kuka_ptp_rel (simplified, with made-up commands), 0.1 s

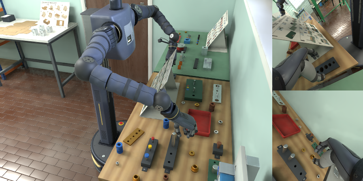R joints 102 81 -120 86 109 -37 -26, 528 -502 973, 0 0 -100, 94 33 0, 19, tips 15 30 125, 24 64 126, 6 64 125, -10 40 66, -21 39 60. L joints 41 78 -74 122 98 -45 -62, 323 241 880, 0 0 -100, -1 100 0, 64, tips 15 -7 124, 24 -86 125, 6 -86 125, -10 -40 66, -22 -39 60. Torso joints 760. Base. Camera 563 -1204 1672, -27 78 -56, 95 30 -4

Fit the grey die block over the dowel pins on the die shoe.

R: GRIP(19.5)
L: PTP_REL {A1 -0.79, A2 -0.78, A3 -0.42, A4 -1.08, A5 -0.44, A6 0.76, A7 -0.70}
L: GRIP(64.1)
